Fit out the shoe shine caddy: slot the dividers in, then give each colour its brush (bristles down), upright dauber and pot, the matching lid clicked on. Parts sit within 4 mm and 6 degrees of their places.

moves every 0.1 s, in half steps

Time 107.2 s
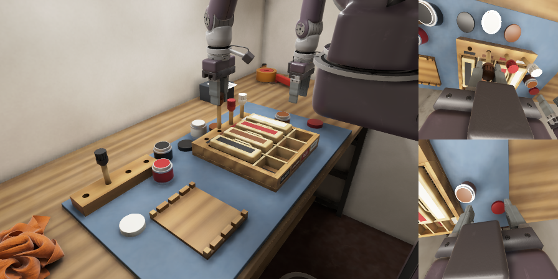C530 R577593477500600500563500577071e582466466 L507581445500600500564500577027e523470402

hold
L501504496
L501512496
L501516498
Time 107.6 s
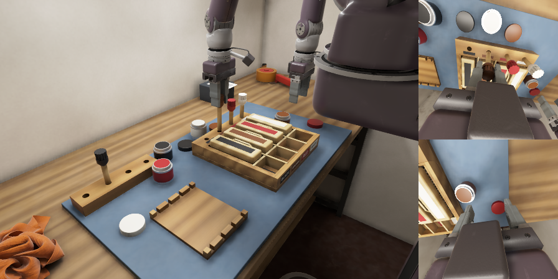C530 R577593477500600500563500577071e582466466 L507583444500600500564500577027e523471402

L501516498
L501510498
hold
L499498496
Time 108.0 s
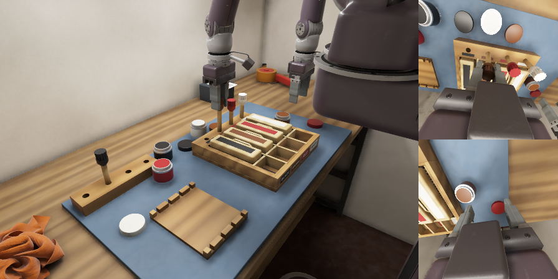C530 R577593477500600500563500577071e582466466 L507585445500600500564500577027e523473403

hold
hold
hold
L501506498
L501514498
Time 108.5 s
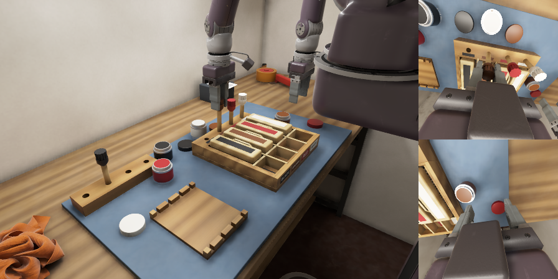C530 R577593477500600500563500577071e582466466 L507585444500600500564500577027e523474403

L501520498
L501520498
L501520496
L501516496
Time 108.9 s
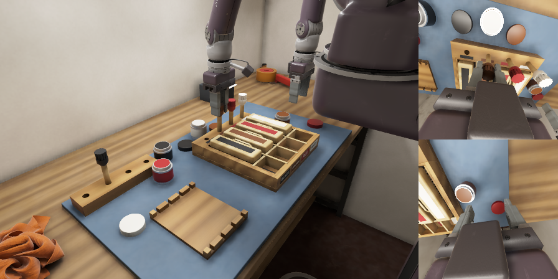C530 R577593477500600500563500577071e582466466 L507590445500600500564500577027e522478404

hold
L501502498500500500511
hold
hold
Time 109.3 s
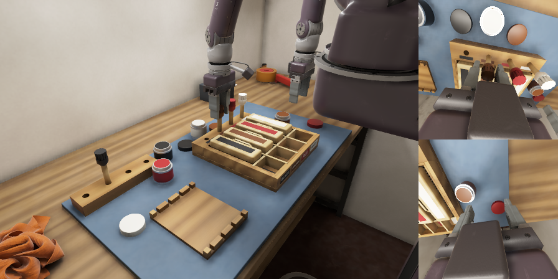C530 R577593477500600500563500577071e582466466 L507591444500600499564501577038e522479404

L499498497
L499494496
L501482496
L501468498
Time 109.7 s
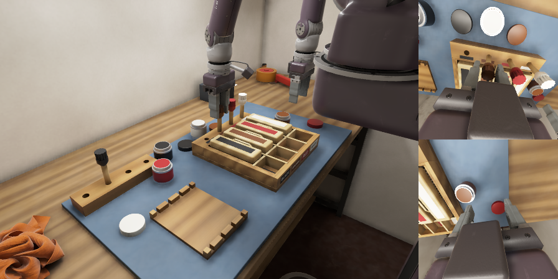C530 R577593477500600500563500577071e582466466 L507590444500600500564500577038e522478404

L501458498
L499448496
L490432491
L479424481500500500505
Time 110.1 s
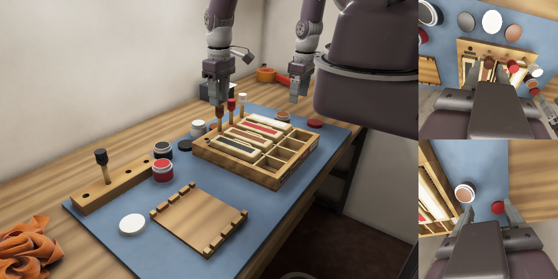C530 R577593477500600500563500577071e582466466 L506578444500600500564500577038e523468401

L455448458
L430478437
L416494429
L415498426
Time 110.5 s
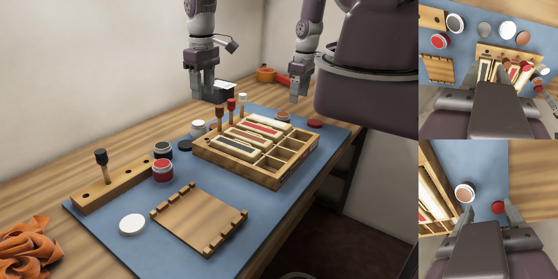C530 R577593477500600500563500577071e582466466 L493571433500600500564500577043e515461393

L416498427
L418496427
L418496427
L416498427
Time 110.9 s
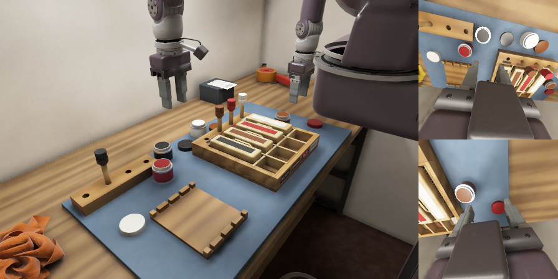C530 R577593477500600500563500577071e582466466 L477571419501600500564499577043e504460384

L415498426
L415498426
L416498427
L416498427
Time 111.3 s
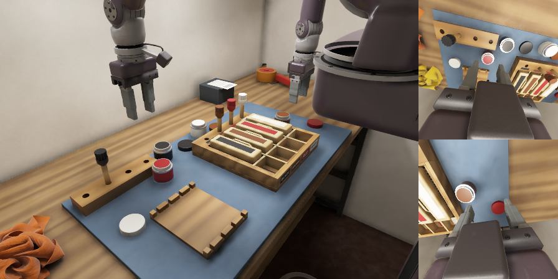C530 R577593477500600500563500577071e582466466 L456571402501600500564499577043e494462374

L416498427499498502500
L420502430
L434522443
L455544458
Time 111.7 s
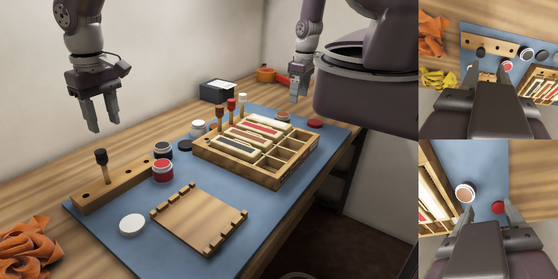C530 R577593477500600500563500577071e582466466 L439572388501600501563499577043e485468365

L476546477
L492534491
L503518497
L503504499
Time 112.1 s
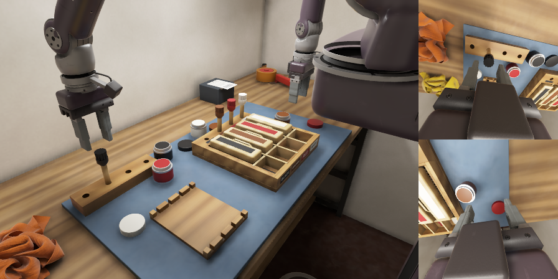C530 R577593477500600500563500577071e582466466 L436580386500600500563500577043e482475364

hold
hold
hold
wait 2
L504500499
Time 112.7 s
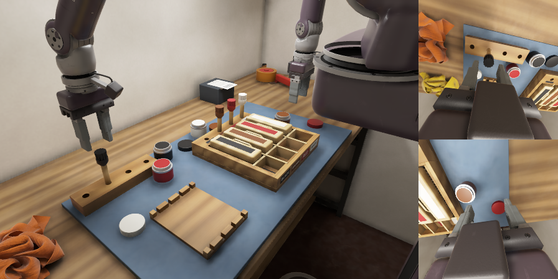C530 R577593477500600500563500577071e582466466 L435580386500600500563500577043e482475365

hold
hold
hold
L502508501
L502520501500502500500
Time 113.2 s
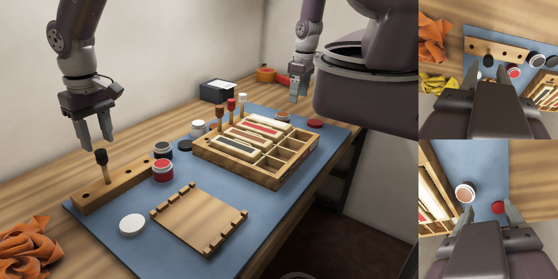C530 R577593477500600500563500577071e582466466 L436581386500600500563500577043e482476365

L502538501
L502550501500500500500
L503542499
L501526498
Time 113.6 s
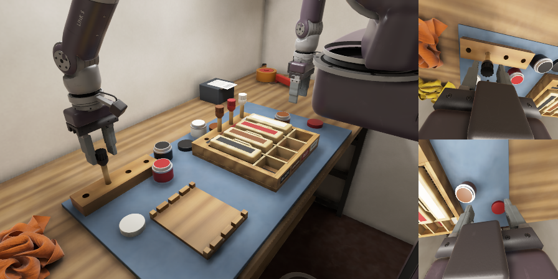C530 R577593477500600500563500577071e582466466 L436591386500600500564500577043e480483366

hold
L503502499
hold
L503498499
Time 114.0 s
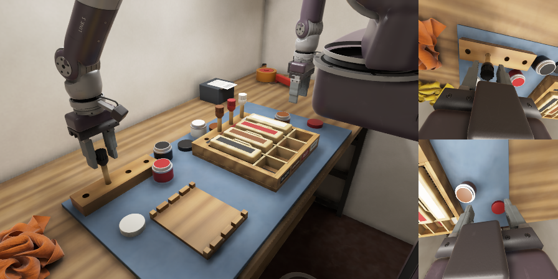C530 R577593477500600500563500577071e582466466 L436592386500600500564500577043e480485366

L501498498500500500460
L501498498500500500460
L503498499500500500464
hold
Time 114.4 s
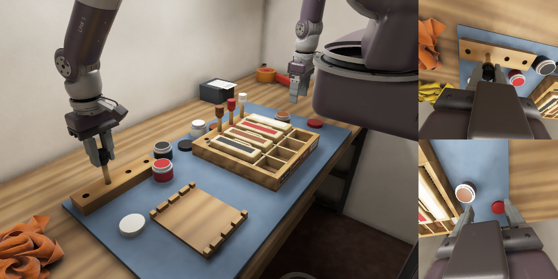C530 R577593477500600500563500577071e582466466 L436592386500600500564500577027e480485366

L503496499
L501482498
L501468498
L503454499
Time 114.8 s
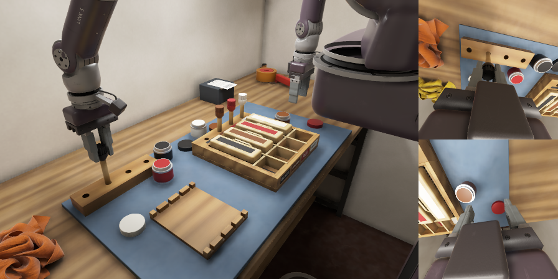C530 R577593477500600500563500577071e582466466 L436588386500600500564500577027e480482366

L508444502
L526434517
L546430534
L566446549
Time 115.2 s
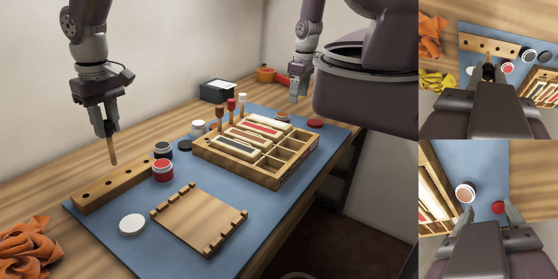C530 R577593477500600500563500577071e582466466 L443574391499600500564500577027e486469367

L582468560
L586484566
L588494566
L589498564
